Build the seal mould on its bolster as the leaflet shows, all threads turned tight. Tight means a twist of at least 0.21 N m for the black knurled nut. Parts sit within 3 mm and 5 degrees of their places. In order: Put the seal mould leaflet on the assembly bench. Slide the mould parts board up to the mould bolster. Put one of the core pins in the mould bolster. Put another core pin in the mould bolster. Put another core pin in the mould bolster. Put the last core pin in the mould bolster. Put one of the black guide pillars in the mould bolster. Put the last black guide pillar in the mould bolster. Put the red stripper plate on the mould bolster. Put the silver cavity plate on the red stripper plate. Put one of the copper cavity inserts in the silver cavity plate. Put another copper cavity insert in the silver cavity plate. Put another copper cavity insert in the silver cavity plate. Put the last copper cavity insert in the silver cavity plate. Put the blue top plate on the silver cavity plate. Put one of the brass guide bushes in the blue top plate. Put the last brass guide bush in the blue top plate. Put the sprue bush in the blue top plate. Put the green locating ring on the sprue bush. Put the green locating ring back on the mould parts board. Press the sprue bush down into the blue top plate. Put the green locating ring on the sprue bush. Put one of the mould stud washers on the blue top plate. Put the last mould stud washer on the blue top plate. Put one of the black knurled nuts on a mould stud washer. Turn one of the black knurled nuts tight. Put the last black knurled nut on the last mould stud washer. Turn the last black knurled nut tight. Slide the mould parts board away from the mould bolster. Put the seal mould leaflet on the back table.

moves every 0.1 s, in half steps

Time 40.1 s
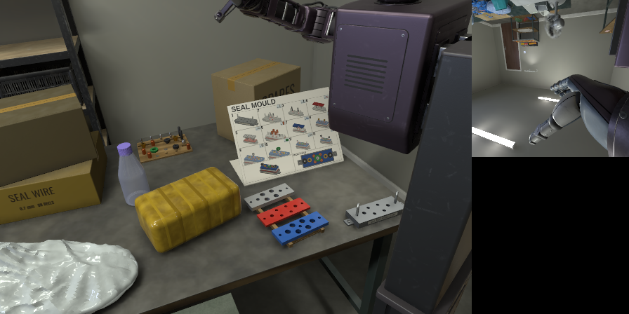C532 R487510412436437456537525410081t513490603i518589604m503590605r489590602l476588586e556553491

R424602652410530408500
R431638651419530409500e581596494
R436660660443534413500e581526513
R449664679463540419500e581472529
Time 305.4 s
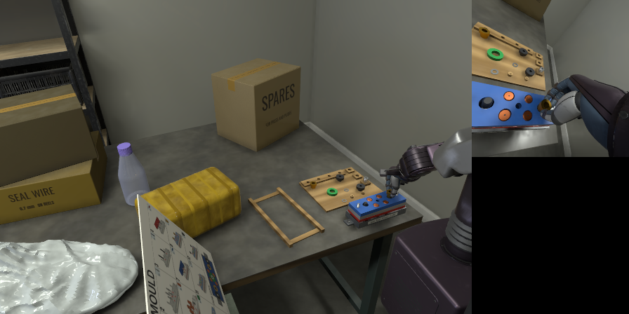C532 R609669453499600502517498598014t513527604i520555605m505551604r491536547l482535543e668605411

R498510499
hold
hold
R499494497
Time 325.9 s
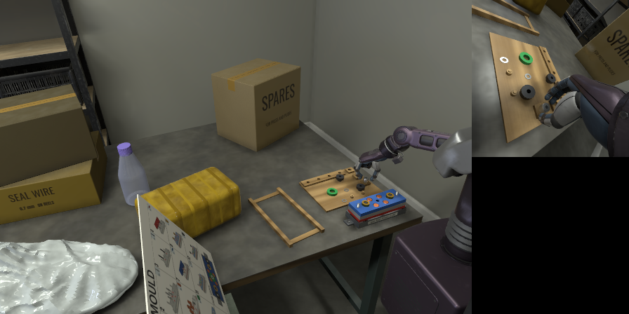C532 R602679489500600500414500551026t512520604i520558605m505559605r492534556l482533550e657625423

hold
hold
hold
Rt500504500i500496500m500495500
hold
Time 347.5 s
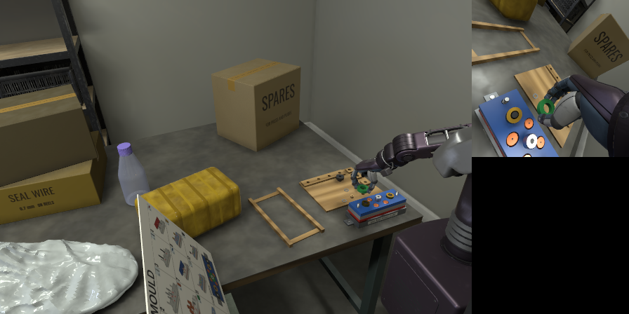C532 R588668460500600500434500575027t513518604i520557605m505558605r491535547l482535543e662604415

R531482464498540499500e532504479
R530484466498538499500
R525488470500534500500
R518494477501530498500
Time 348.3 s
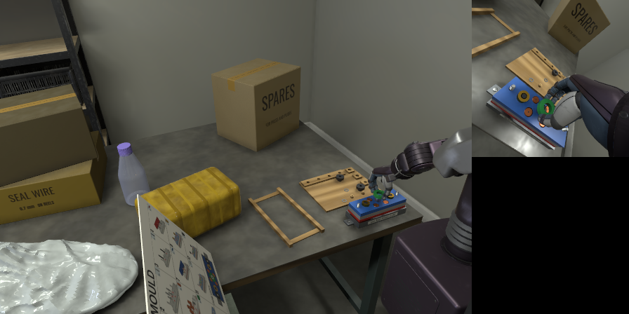C532 R598667450500600500466500594027t513518604i520557605m504558605r491536547l482536543e669606411

R499500497
hold
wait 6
R496500499503500499500
R496502499
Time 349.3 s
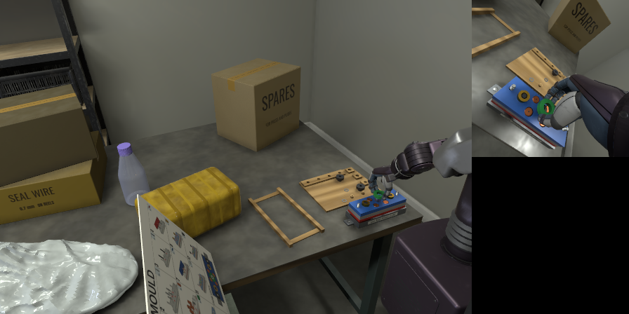C532 R597667450500600500466500594027t513518604i520557605m504558605r491536547l482536543e669606411

R496504499503500497500
R496502499503502497500
R496504499
R496504499503500499500
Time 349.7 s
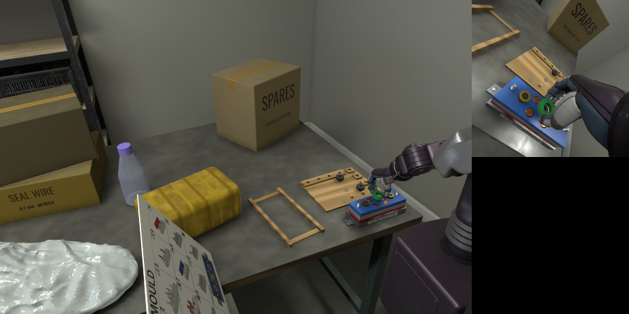C532 R597668450502600502467499594027t513518604i520557605m504558605r491536547l482536543e668606412

R498506499
R498508499
Rt500516497i499494499m501491497
hold
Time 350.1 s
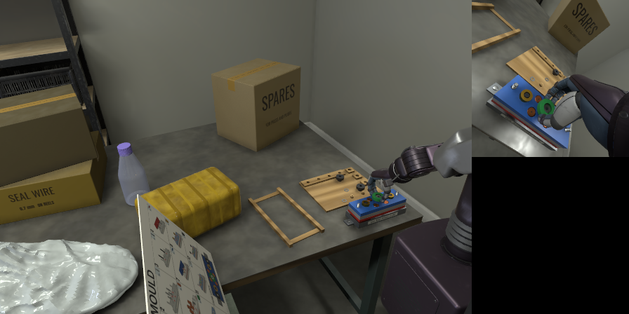C532 R597669450502600502466498594027t513518604i520557605m505558605r491536547l482536543e668606412

hold
hold
R501504498
R501510498
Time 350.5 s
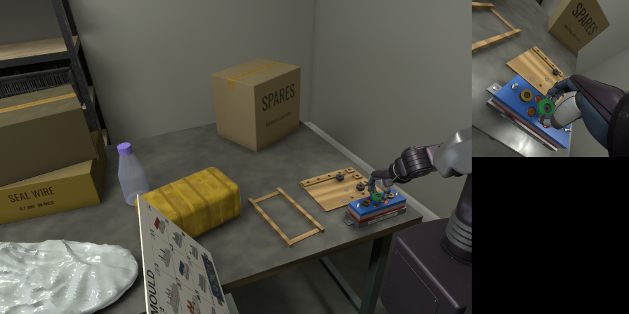C532 R597669450502600503466498594027t513518605i520557605m506558605r491536547l482536543e668607412

R498512499
R498510499
R498506499
R499502497
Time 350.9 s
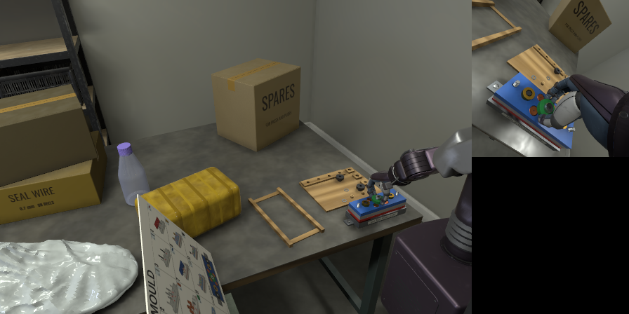C532 R597671450502600503466498594027t513518605i520557605m506558605r491536547l482536543e668608413

hold
hold
Rt500508498i499497499m500495498
Rt501500500i500499500m500499500
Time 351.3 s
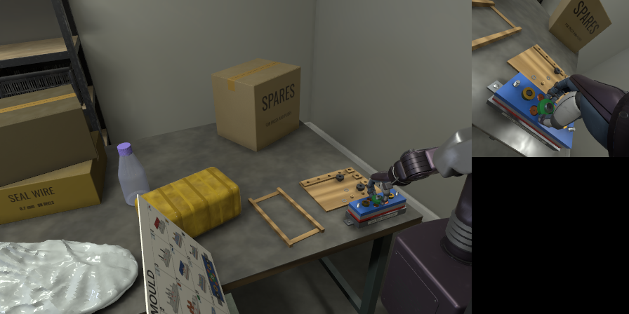C532 R597671450502600502466498594028t513518604i520557605m506559605r491536547l482536543e668608413

Rt500498500i500502500m500502500
Rt500496500i500504500m500504500
Rt500492500i500510500m500509500r500500501l500500501
Rt500492500r500499504l501497503
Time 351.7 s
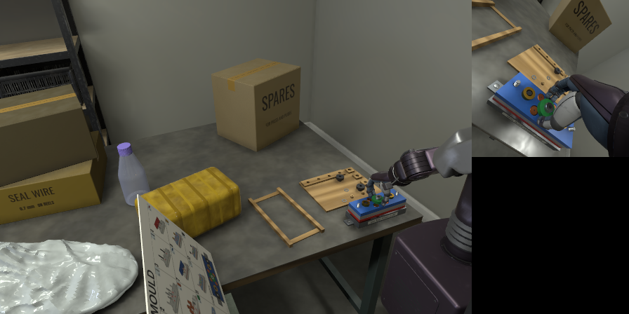C532 R597671450502600502466498594040t513512605i520564605m506565606r491536548l481535544e668608413

Rt500493500m500505500r500499503l500499503
Rt500499500m500501500r500499505l501498504
Rt500502500r500499504
Ri499500500r500499504l501499503
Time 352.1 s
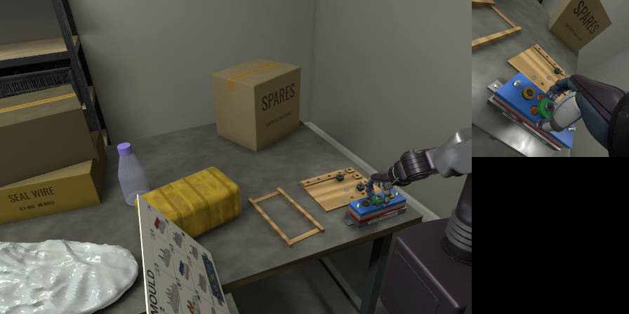C532 R597672450502600502466498594046t513510605i520568605m506568606r492534553l482533548e668608413

Rr500500502
hold
Rr500500501l500500501
hold
R502498501497500501500
R504498501496500505500t500505500i500495500m500494500
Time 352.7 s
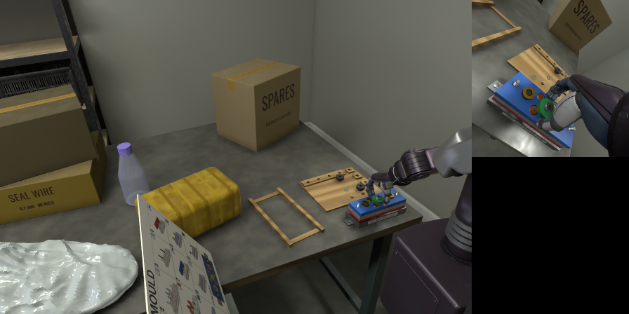C532 R597671450502600502466499594045t513511605i520568605m506568606r492534556l482533550e668608413

hold
Rt500505500i500495500m500494500
Rt500504500i500496500m500494500
Rt500504500i500496500m500494500
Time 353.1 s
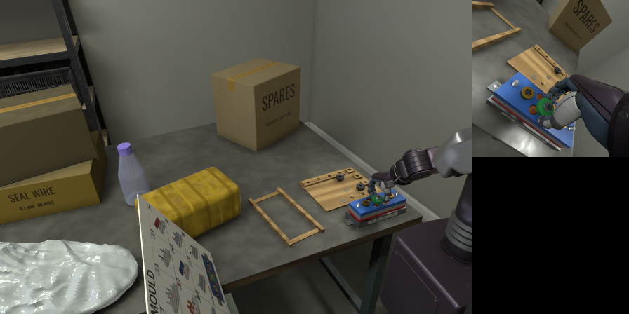C532 R598671450500600501466499594033t513516605i520562605m506560606r492534556l482533550e669608412

Rt500501500i500496500m500494500
Rt500499500i500496500m500500499
Rt500506499i500499500m499496499
Rt501516497i500496499m499493497r500500498l500501498
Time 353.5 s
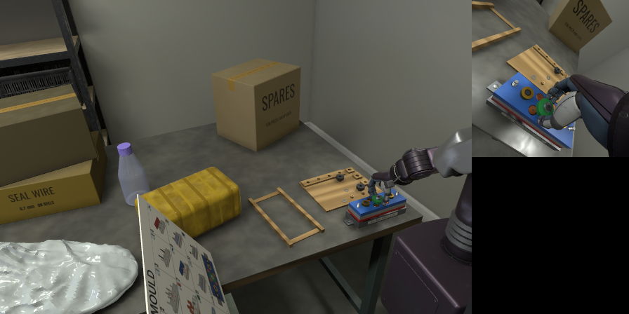C532 R597671450500600501466499594030t513516605i520559605m505558606r492534556l482533550e669608412

Rt502522494i499493498m499490496l501500498
Rt501520495i499492498m500490496r500500497l501500498
Rt501520495i499491498m500489496l501500498
Rt500520495r500500498
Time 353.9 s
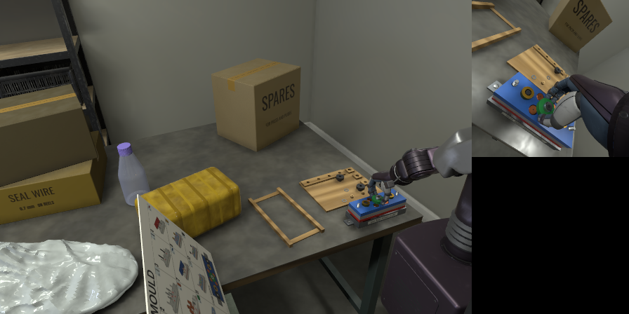C532 R597671450500600501466499594028t514518604i520558605m505558605r492534553l483533547e669608412

Rr500500498l500500498
Rr500500498l500500498
hold
Rr500500498l500500498
hold
R500502500498500499500
Rr500501498l500501499
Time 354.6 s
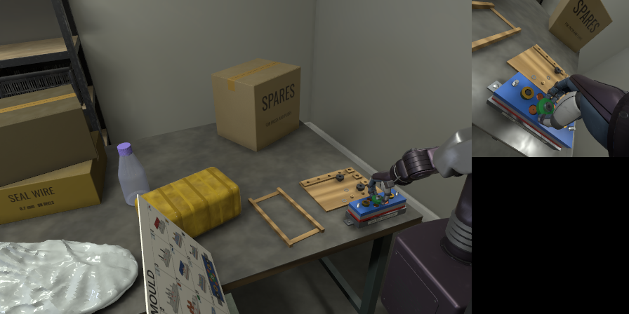C532 R598671450500600500466500594027t513518604i520558605m505558605r492533549l482533544e669608412

hold
Rt500522494i498491498m500488496
Rt500523493r500501499l500501499
Ri498490497
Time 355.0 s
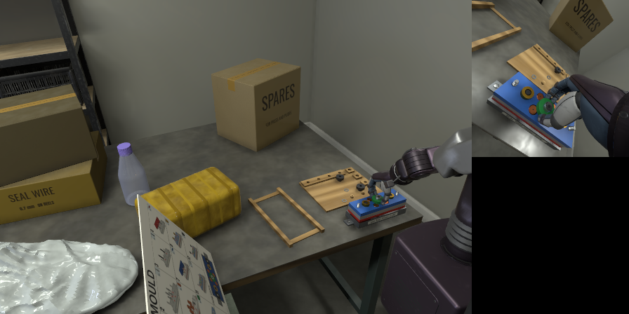C532 R598671450500600500466500594027t513518604i520558605m505558605r492535547l482534543e669608412

R500496500
R498486499e499486496
R498476499
R499472497
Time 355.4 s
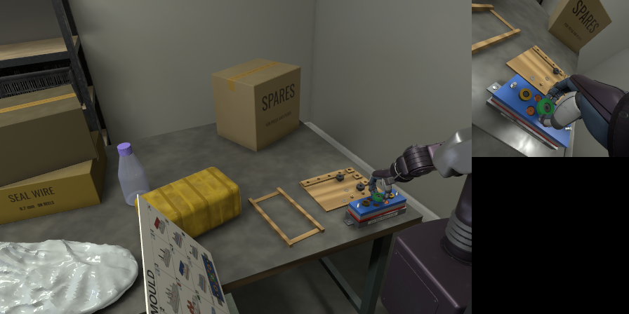C532 R598668450500600500466500594027t512518604i520558605m505558606r492535547l482535542e669606411

R489474507
R476478521500496500500
R457494540500492500500
R438516559500488500500
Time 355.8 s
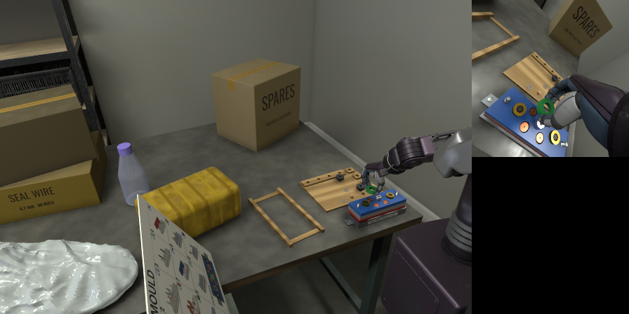C532 R592666456500600500463500593027t512518604i520558605m505558606r492535547l482535542e665604414

R425532572502486501500e424510551
R422536575502486501500
R425538572502486501500
R431544568502486501500
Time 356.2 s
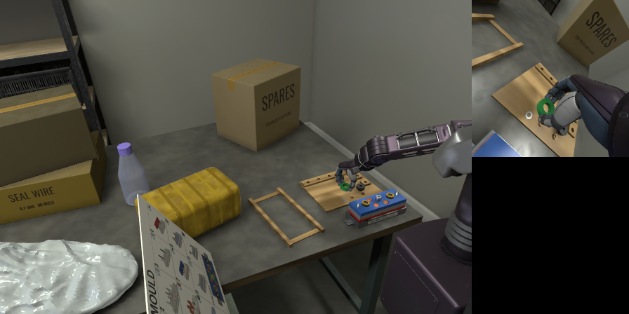C532 R576674472500600500453501589027t512518604i520558605m505558606r492535547l482535542e648608424

R447546552502490501500
R466546531
R485538512
R495526503e490514505
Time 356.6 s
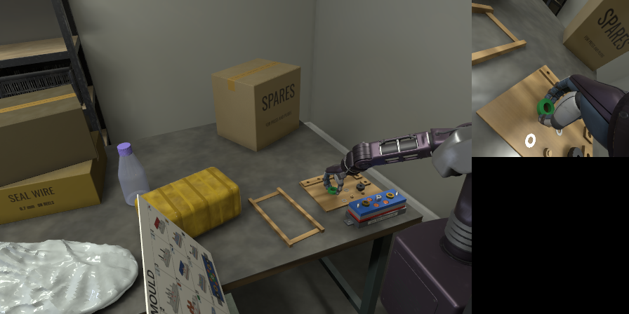C532 R570683478500600500451500587027t512518604i520558605m505558606r492535547l482535542e639615428

R498512499e496500501
R498502499
hold
hold
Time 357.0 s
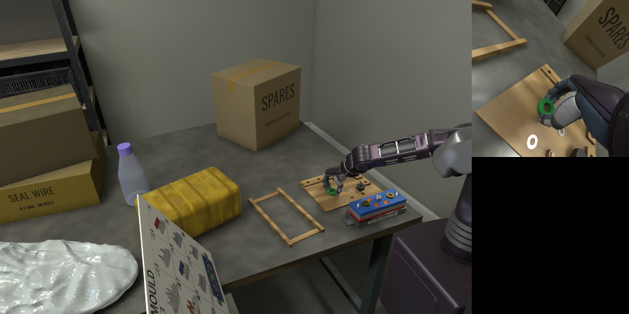C532 R570683478500600500451500587027t512518604i520558605m505558606r492535547l482535542e638615429

R501500498
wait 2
Rt502517496i499493498m500490497r500501500
Rt500506499i500498499m500496499
Rt500499500i500501500m500501500r500499500
Rt500497500i500503500m500503500r500499500
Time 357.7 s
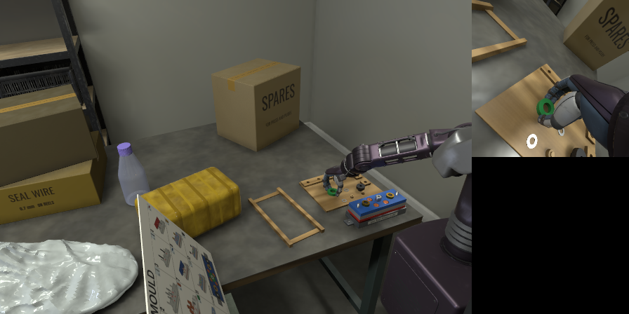C532 R570683478500600500451500587030t512517605i520559605m505558606r492536547l482535542e638615429

Rt500496500i500505500m500505500
Rt500493500i500509501m500511500r500500503l501498502
Rt500493500i500506501m500511500r500499503l500499504
Ri500503500m500509499r500499506l500499503
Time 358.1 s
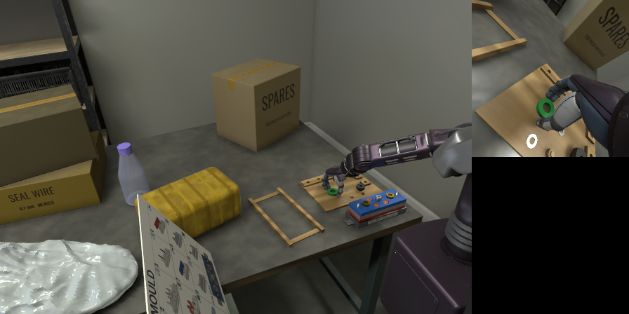C532 R570683478500600500451500587044t512511605i520567606m505567605r492534549l482533544e638615429

Rt500499500l500500505
Rt500502500i500501500m501500500
Rt501504500i500499500r499500503l500500503
Rt501513499i500495500m500495500r499500501l500500501
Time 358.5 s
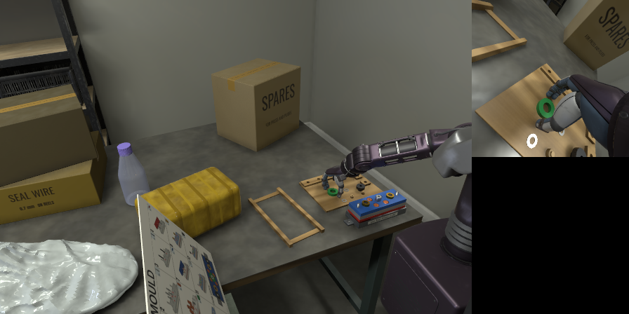C532 R570683478500600500451500587047t512510605i520567605m506571605r492534554l482533549e638615429

Rt502521497i499490499m499491499r500500498l500500498
Rt501520496m499490498l501500498
Rt501511498i499492499
Rt499499500i500497500m500497500r500500498l501501498
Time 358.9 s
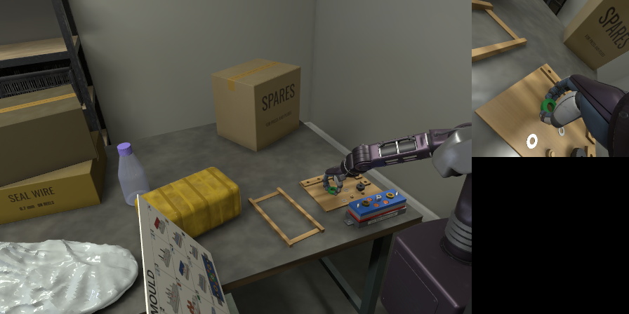C532 R570684478500600500451500587026t514524603i519560605m505565604r492534552l482533547e638615429

R501490496t499494501i501500500m500500501r500500498l500500498
R505474491r500501499l500500499
R518458477500502500500t500499500i500501500
R537454458500506500500m500500499r500500502l500500501
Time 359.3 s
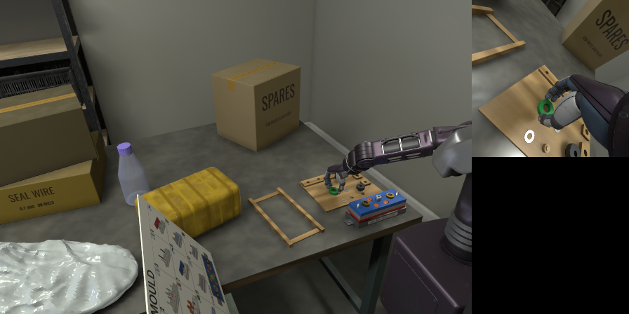C532 R572679476500600500451500587031t513519604i520560605m505565605r492534551l482534546e641612427

R555454442500510500500t500498500i500503500m500499499r500500503l500499502
R561456436500512500500m500498500r500500503
R562458434500512500500t500501500i500499500m500500501r500500503l500500503e566468459
R563460432498512499500t501509499i499494500m500497500r500500501l500500501e566472455
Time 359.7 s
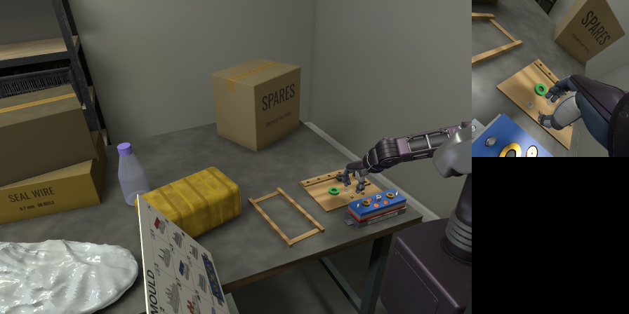C532 R584670464499600501458499591032t513518604i520562605m505564605r492534554l482533548e655606420

R560464434498512499500t500502500i500497500m500495500r500500501l500500502
R556470439498512499500
R543484453499510497500t500501500i500499500m500499500
R524502472t501510498i500494499m500497499r500500498l500500498
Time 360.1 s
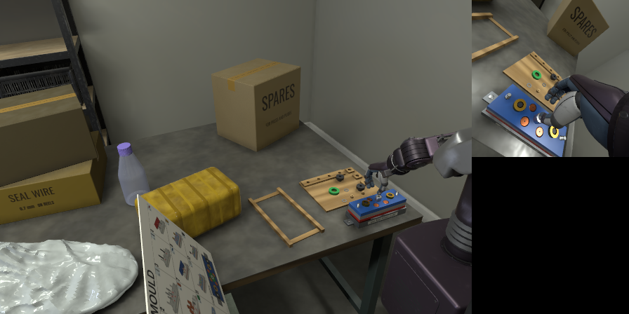C532 R596664452500600501466499594025t513521604i520558605m505560605r492534555l482533550e668604411

R509510486t500502500i500499500m500498500r499500500l501500500
R504508495t499496501i500502500m500499500
R501504498500500500500l500500501
Rr500500501
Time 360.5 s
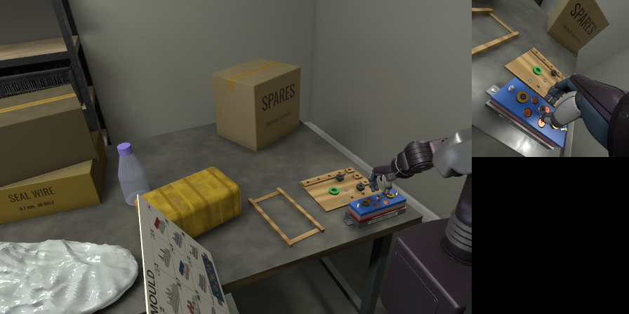C532 R598666450500600500466500594023t513522604i520558605m505558605r491534555l482533550e669605411

R499500497
R499500497t500499500
hold
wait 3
R498510499
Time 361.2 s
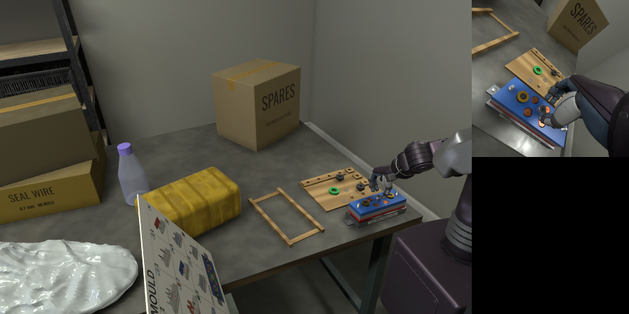C532 R598666450500600500466500594026t512520604i520558605m505558605r491534556l482533550e669605411

R501518498
R501520498
R498514499
R498508499
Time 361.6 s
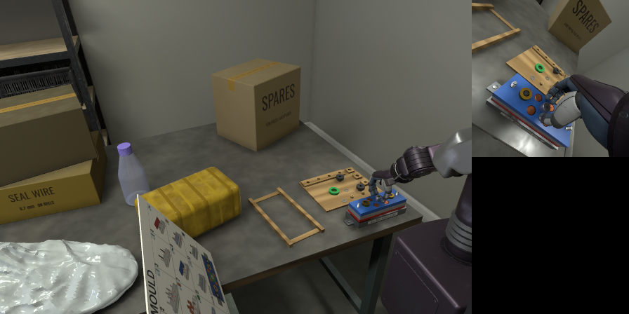C532 R598670450500600500466500594026t512520604i520558605m505558605r491534556l482533550e669607411

R498504499
hold
hold
Rt500505500i500496500m500496500
hold
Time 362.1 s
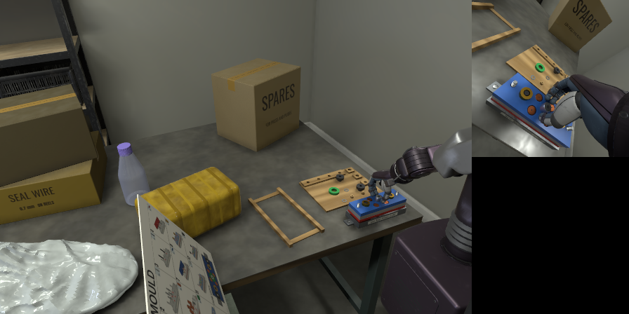C532 R598670450500600500466500594025t512520604i520558605m505558605r491534556l482533550e669608412

Rm500496500
Rt500504500i500496500m500496500
Rt500499500m500496500
Ri500496500m500496500
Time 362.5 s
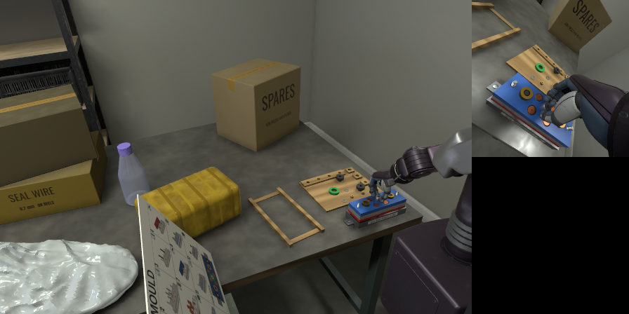C532 R598670450500600500466500594015t513524605i520553605m505552605r491534556l482533550e669608412

Ri500496500m500496500
Ri500496500m501496500
Rt500501500i500501500m501500500
Rt501509498i499498499m500498499r500500499l501500499
Rt502517495i499494497m499494496r500500497l501500498
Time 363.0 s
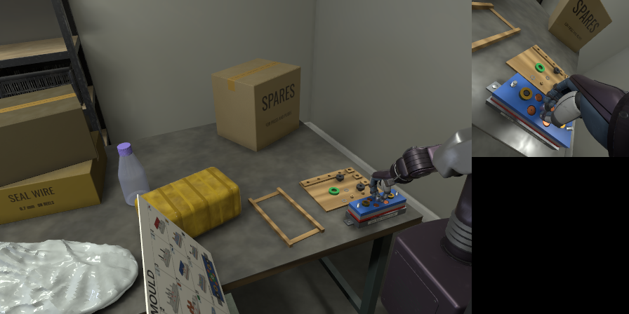C532 R598670450500600500466500594012t513525604i520551605m505550605r491534555l482533550e669608412

Rt502521492i498490496m499491495
Rt502518493l501500498
Ri498490496m500491496r500500498l501500498
Rt501517494i499489496r500500498
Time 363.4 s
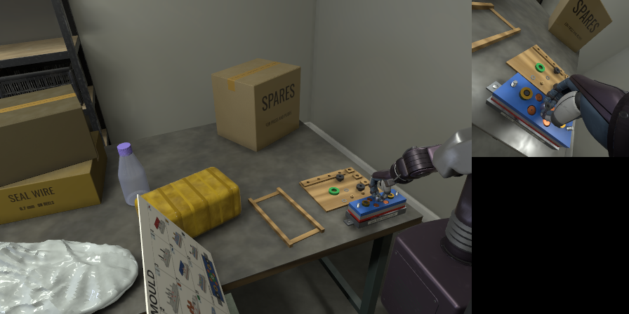C532 R598670450500600500466500594010t513527604i519550605m505549604r492534552l483533547e669608412

Rr500500498l500500498
hold
Rt501518494r500500498l500500498
R499500497500496500500
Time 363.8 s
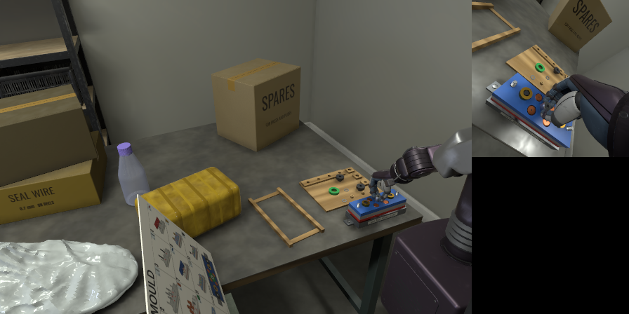C532 R598670450500600500466500594010t513527604i521550605m506549604r492533550l482533545e669608412

R499498497500488500500
R499498497500478500500r500501498l500501499
R498498499500470500500
R498498499500464500500
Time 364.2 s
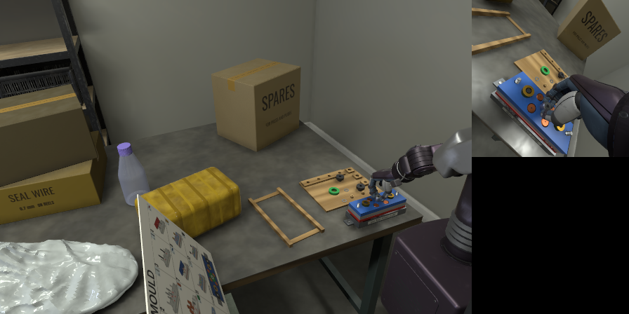C532 R598670450500600500453500588010t513527604i521550605m506549605r492534548l482534544e671608410

R500498500500464500500e519514487
R500500500502470501500
R498500499500478500500
R499500497500486500500
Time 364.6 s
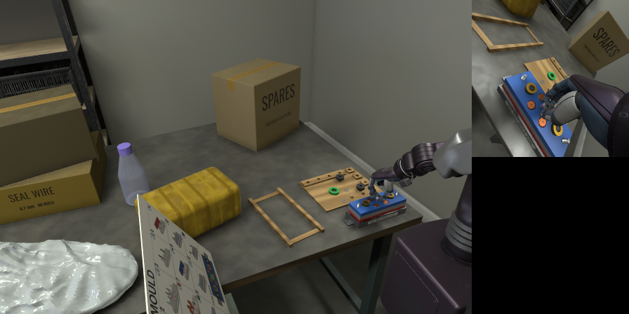C532 R598670451500600500435500576010t513527604i521550605m505548604r492534548l482534544e674610408

R499502497
R499504497
hold
R499506497
hold
R499506497
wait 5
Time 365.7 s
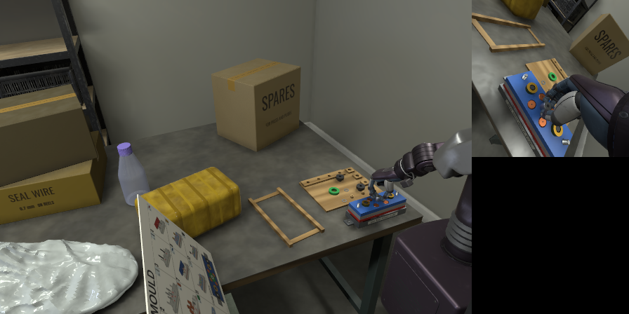C532 R598671451500600501433499575010t513527604i521550605m505548604r492534548l482534544e674611408

R499506497498506499500m499493497r500501499l500501499
R499504497498514499500
R499504497500520500500
R498504499501526498500
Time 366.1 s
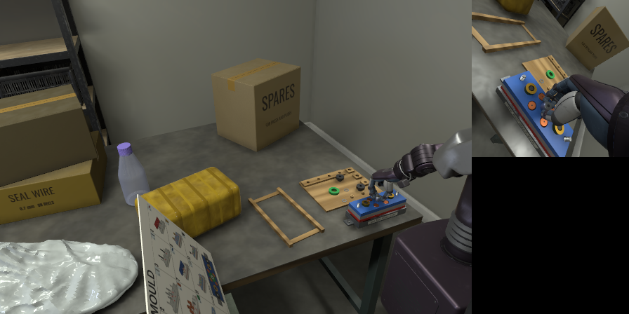C532 R598671450499600501441499581009t512527604i521550605m504548604r492535547l482535543e674611409

R498504499501532498500
R498504499500534500500
R498504499500534500500
R498504499500536500500
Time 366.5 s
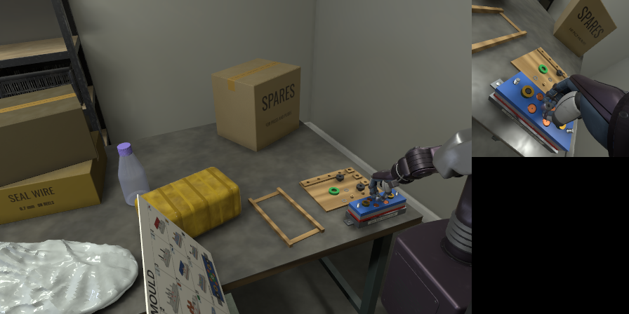C532 R598671450500600501462499592009t509528603i521549605m504548604r492535547l482535543e671611411

R498502499500536500500
R498502499500534500500t507517494i497489496m500492496r499501500e478490516
R498502499500536500500
R496502499500536500500
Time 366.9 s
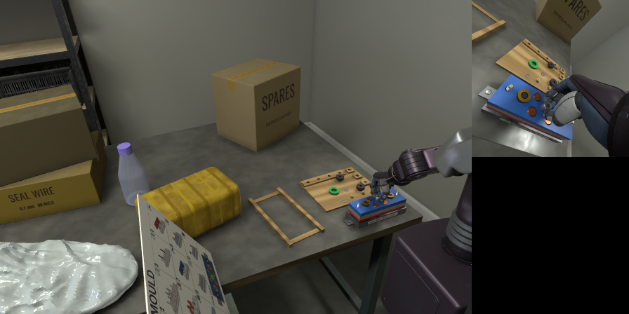C532 R598671450500600501486499599007t508528603i521549605m504547604r491536547l482535543e667609414

R496502499500536500500e467484516
R496502499500534500500t509517494i496488495m500494497e464470513
R497502497500534500500e458464511
R497500497500534500500t511516494i497487495e459462509
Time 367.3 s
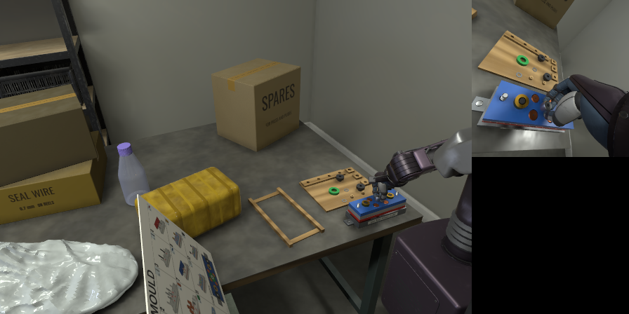C532 R598671450500600500509500600006t508529603i519550605m504545603r491536547l482535543e660604417

R494500498500532500500e457466509
R494500498500528500500t512515495i497486494m501497499e460470508
R494500500500518500500
R494500500500510500500e480482502
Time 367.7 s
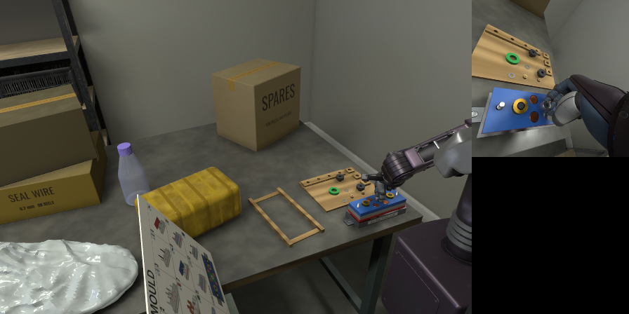C532 R598671450500600500525500597006t508529603i518550605m505545603r491536547l482535543e653598418

hold
Rt512516494
hold
hold
R492502499500488500500
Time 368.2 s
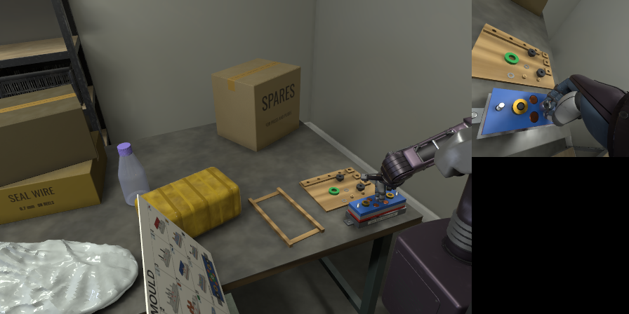C532 R598671450500600500526500596006t509529603i518551605m505545603r491536547l482535543e652597418

R492502499500476500500
R494502500502470501500t513516494m499498499
R494502500502468501500
R492504499500466500500
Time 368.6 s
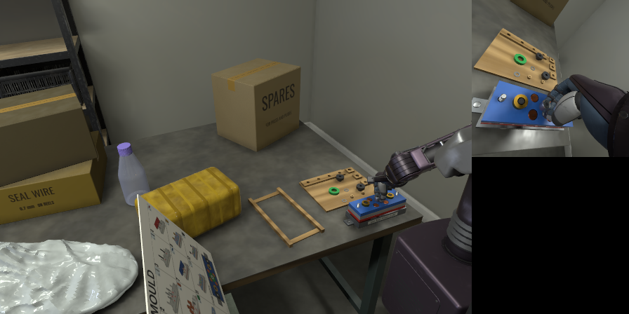C532 R599671450501600500507500600006t511529603i517551605m505543603r491536547l482535543e657598416

R492504499499466502500i500485494m500501501
R492504499499466502500t510516494m500497498e535528489
R492504499500470500500e534536492
R490504499500478500500t508515495e527532496
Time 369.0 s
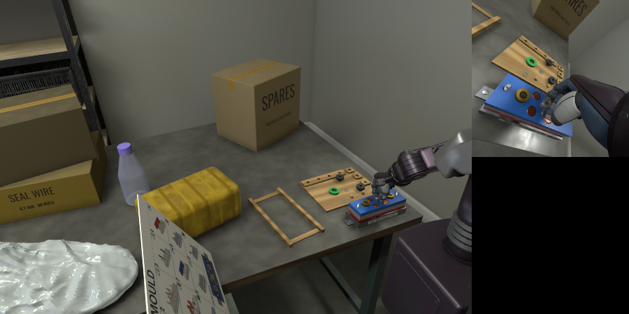C532 R599671450501600500485500599005t513529603i519552605m505541601r491536547l482535543e664602414

R492504497500486500500e518522497
hold
hold
R492502497499498502500
